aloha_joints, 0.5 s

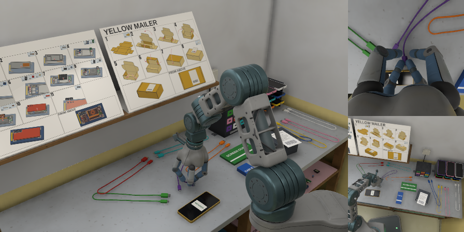R joints -37 65 27 115 -1 31 125, 539 -73 46, 12 -4 -99, -88 -47 -9, 17, tips 0 -25 158, 25 0 157, 0 11 156, -18 0 159. Torso joints 578. Base. Camera 37 814 854, 48 -74 -47, -85 -53 -1
[-0.647, 1.130, 0.465, 2.008, -0.025, 0.547, 2.182, 0.11, 0.000, -0.025, 0.158, 0.025, 0.000, 0.157, 0.000, 0.011, 0.156, -0.018, 0.000, 0.159, 0.578, 0.000, 0.000, 0.000]

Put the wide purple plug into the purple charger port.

[-0.616, 1.158, 0.402, 2.105, -0.082, 0.535, 1.783, 0.08, 0.000, -0.025, 0.158, 0.025, 0.000, 0.158, 0.000, 0.007, 0.154, -0.006, 0.001, 0.154, 0.578, 0.000, 0.000, 0.000]
